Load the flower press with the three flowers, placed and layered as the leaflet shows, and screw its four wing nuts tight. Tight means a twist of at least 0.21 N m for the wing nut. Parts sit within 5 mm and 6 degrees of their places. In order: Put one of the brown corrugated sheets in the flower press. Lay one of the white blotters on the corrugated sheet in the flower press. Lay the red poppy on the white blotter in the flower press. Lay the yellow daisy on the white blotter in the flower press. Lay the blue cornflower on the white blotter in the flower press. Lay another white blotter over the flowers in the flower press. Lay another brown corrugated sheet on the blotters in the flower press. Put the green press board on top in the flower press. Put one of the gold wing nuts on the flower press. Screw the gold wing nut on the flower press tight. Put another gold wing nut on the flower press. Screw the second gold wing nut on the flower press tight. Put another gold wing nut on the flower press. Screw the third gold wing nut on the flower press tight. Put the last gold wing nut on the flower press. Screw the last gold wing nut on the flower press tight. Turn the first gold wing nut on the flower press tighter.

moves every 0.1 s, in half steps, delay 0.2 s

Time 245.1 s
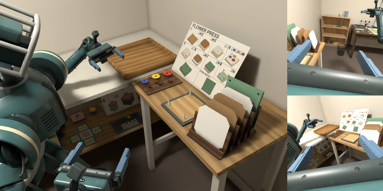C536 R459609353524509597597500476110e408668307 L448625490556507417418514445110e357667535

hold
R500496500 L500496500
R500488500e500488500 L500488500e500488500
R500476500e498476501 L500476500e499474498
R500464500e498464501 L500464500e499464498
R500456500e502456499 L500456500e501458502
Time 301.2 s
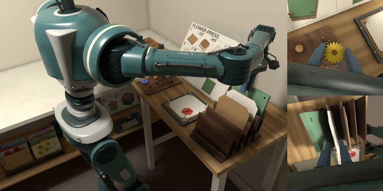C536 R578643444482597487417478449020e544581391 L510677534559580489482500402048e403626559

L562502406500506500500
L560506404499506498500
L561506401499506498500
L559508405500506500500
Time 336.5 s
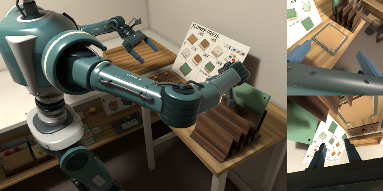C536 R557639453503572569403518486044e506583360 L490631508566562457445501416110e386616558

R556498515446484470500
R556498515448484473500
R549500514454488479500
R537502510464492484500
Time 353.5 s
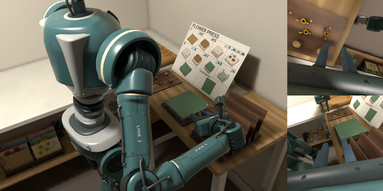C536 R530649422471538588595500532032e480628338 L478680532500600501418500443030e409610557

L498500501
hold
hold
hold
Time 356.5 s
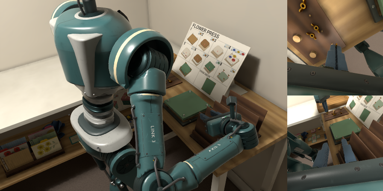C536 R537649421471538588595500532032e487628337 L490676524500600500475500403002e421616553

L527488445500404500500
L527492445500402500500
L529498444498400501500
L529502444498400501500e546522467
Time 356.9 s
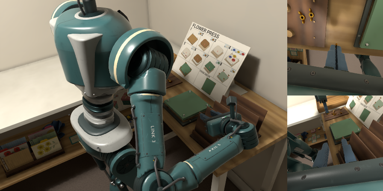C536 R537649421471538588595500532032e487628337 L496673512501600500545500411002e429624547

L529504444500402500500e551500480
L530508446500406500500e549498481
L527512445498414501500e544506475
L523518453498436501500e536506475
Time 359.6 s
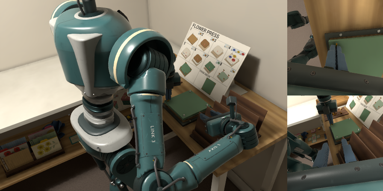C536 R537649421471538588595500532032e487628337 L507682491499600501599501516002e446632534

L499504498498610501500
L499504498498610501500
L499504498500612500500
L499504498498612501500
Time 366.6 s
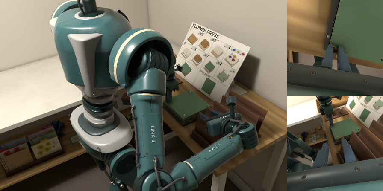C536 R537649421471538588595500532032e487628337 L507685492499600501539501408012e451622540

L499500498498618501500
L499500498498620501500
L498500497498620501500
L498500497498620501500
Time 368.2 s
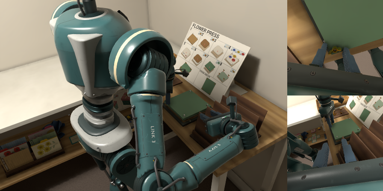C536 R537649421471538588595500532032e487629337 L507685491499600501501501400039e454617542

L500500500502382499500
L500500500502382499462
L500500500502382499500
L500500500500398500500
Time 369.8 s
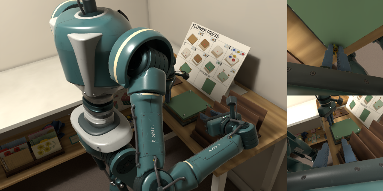C536 R537649421471538588595500532032e487628337 L507685492499600501453501412012e456614543

L499500494498622501500
L499500494497602502527
L499500494498518501500
L498500497500430500500
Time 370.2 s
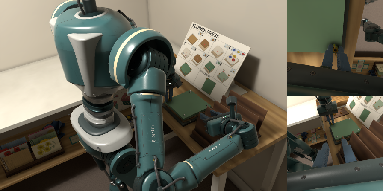C536 R537649421471538588595500532032e487628337 L507685492499600502402500481012e460607544

L498500501500390500500
L499500503500380500500
L501500502500378500500
L501500502502380499500
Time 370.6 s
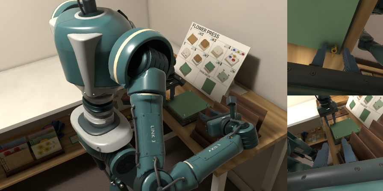C536 R537649421471538588595500532032e487628337 L507685491499600501430500429039e457611543

L500500500503382501500
L500500500502382499500
L501500502502382499500
L501500502500382500500
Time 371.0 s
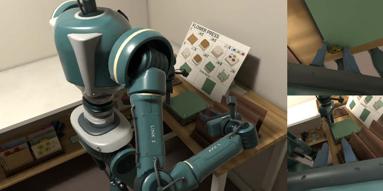C536 R537649421471538588595500532032e487628337 L507684491499600501501501400039e454617542

L500500500500382500500
L500500500502380499462
L500500500503382501500
L500500500501388502500
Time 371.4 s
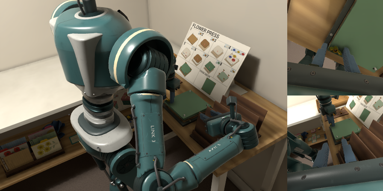C536 R537649421471538588595500532032e487628337 L507684491499600501579501438039e450624539

L500502500500430500500
L500502500502476499500e498502501
hold
hold
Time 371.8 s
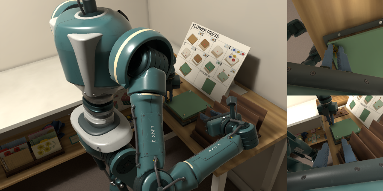C536 R537649421471538588595500532032e487628337 L507684491499600501600501498012e447630534

hold
hold
L500500500498550501500
L500500500498600501500
L499500498498618501500
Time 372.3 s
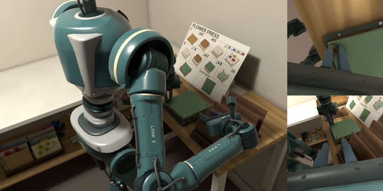C536 R537649421471538588595500532032e487628337 L507684491499600501600501494012e447630535

L499500498500620500500
L499500498500620500500
L499500498498618501500
L499500498498620501500
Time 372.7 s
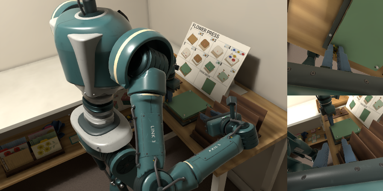C536 R537649421471538588595500532032e487628337 L507684492499600501559501419012e451623539

L499500498498620501500
L499500498498620501500
L498500497498620501500
L498500497498620501500
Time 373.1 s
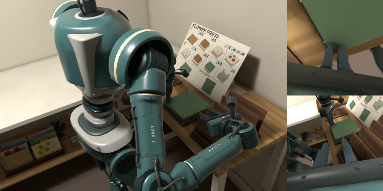C536 R537649421471538588595500532032e487628337 L507684492499600501473501404012e455616542

L498500497498618501500
L498502497498618501500
L498502497498604501527
L498500497498520501500
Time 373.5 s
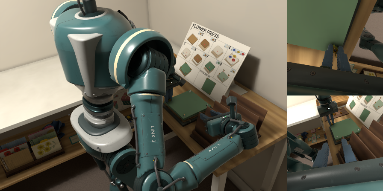C536 R537649421471538588595500532032e487628337 L507684492499600501408500460012e459609544

L500498500500430500500
L501500502500388500500
L501500502500380500500
L501500502503382501500
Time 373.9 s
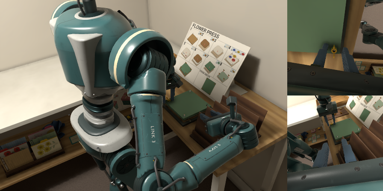C536 R537649421471538588595500532032e487628337 L507684491499600501410500456038e459608544

L501500502503382501500e486526492
L502500499502382499500
L500500500502380499500
L500500500502380499500
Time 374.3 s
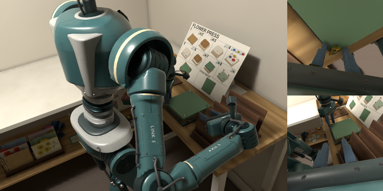C536 R537649421471538588595500532032e487628337 L507684492499600501478501402039e455615543

L501500502502382499500
L501500502500382500500
L500500500500380500462
L500500500502382499500
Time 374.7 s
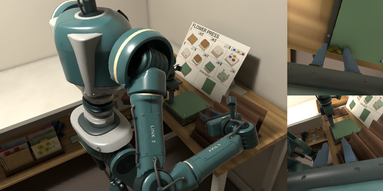C536 R537649421471538588595500532032e487628337 L507684491499600501563501422039e451622540

L500500500502396499500
L500500500500480500500
L500502500500570500500
L500502500500612500500
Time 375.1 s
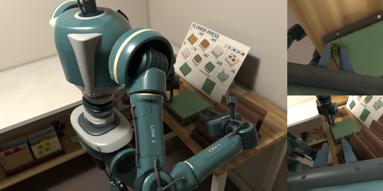C536 R537649421471538588595500532032e487628337 L507684491500600501599501487016e447629536

L500502500500620500500
L500502500500620500500
L500502500500620500500
L500502500498618501500
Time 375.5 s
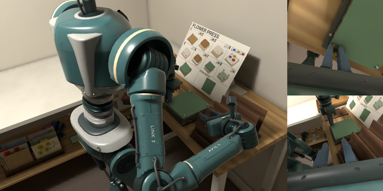C536 R537649421471538588595500532032e487628337 L507684491499600501559501419012e450623539

L499502498498618501500
L501502497500618500500
L501502497498620501500
L500502496498620501500
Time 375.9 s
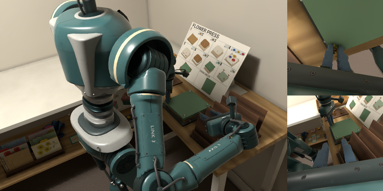C536 R537649421471538588595500532032e487628337 L507684492499600501474501403012e454616542

L500502496498622501500e520466506
L500502496498620501500
L500502496498604501527
L498500497498520501500
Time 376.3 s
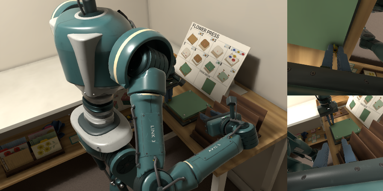C536 R537649421471538588595500532032e487628337 L507684492499600502408500461012e459609544

L499498498500432500500
L500500500500388500500
L501500502500380500500
L501500502502380499500
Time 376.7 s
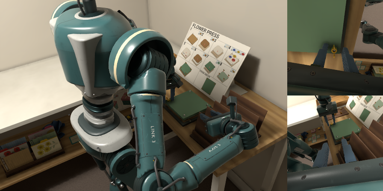C536 R537649421471538588595500532032e487628337 L507684491499600501410500456038e460607544

L501500502502380499500
L500500500502382499500
L500500500502380499500
L500500500500380500500e484528489
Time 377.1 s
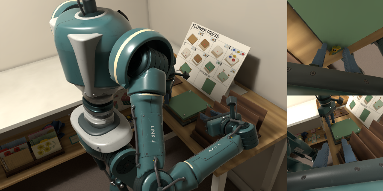C536 R537649421471538588595500532032e487628337 L507684492499600501478501402039e455615543

L501500502500382500500
L501500502502380499500
L500502500503380501462
L500500500501382502500
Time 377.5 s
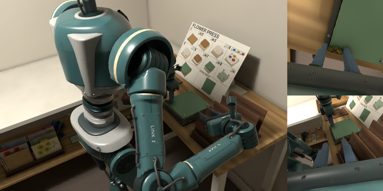C536 R537649421471538588595500532032e487628337 L507684492499600501563501423039e451621540

L500500500500398500500
L500500500502482499500
L500500500500570500500
L500500500498612501500
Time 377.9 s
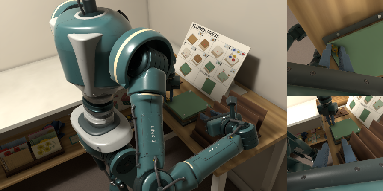C536 R537649421471538588595500532032e487628337 L507684491499600501599501486015e448629536

L499500498500620500500
L499500498500620500500
L501500497498618501500
L501500497498620501500
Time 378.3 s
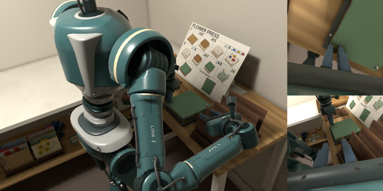C536 R537649421471538588595500532032e487628337 L507684492499600502559502419012e451623539

L501500497498620501500
L501500497498618501500
L500500496498618501500
L500500496498620501500
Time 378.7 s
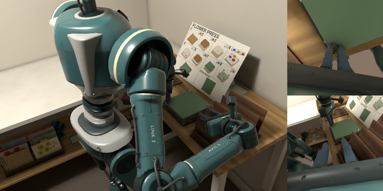C536 R537649421471538588595500532032e487628337 L507684492499600502473501404012e455615542

L500500496497620502500
L498500497497620502500
L498500497498612501500
L498500497498572501500
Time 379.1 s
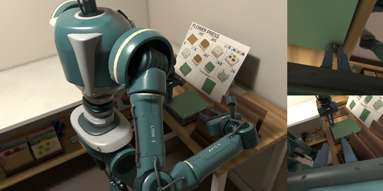C536 R537649421471538588595500532032e487628337 L507685492499600502408500460012e459609544

hold
hold
L498500497498500501500
hold
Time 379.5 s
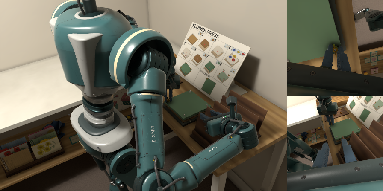C536 R537649421471538588595500532032e487628337 L507685492499600502400499502012e461605544

hold
L498500497498450501527
L498500497500400500500e489522497
L499500498500378500500
L501500502500380500500
L501500502500382500500
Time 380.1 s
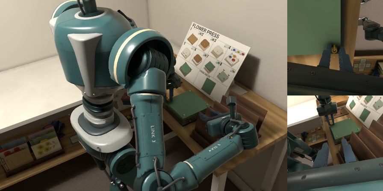C536 R537649421471538588595500532032e487628337 L507685491499600501406499467024e460607544

L501500502503382501500
L500500500503380501500
L500500500502380499500
L500500500502380499500
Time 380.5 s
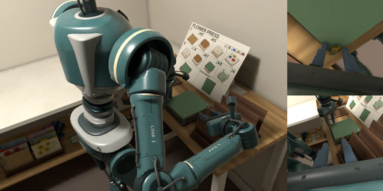C536 R537649421471538588595500532032e487628337 L507684491499600501467500405039e456614543

L500500500500380500500
L500500500500382500500
L499502503502382499462
L501502502503380501500
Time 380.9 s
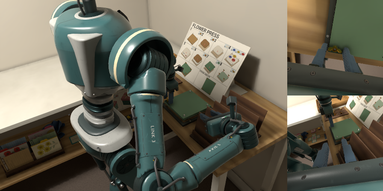C536 R537649421471538588595500532032e487628337 L507684491499600501554501416039e451622540

L500500500501398502500
L500500500500478500500
L500500500500560500500
L500500500500600500500
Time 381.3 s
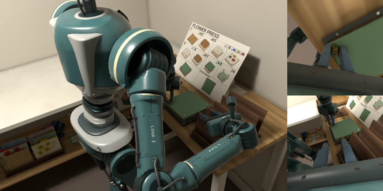C536 R537649421471538588595500532032e487628337 L507685491499600501599502485017e448629536

L500500500500608500500e521462522
L499500498500606500500
L499500498498606501500
L499500498498608501500
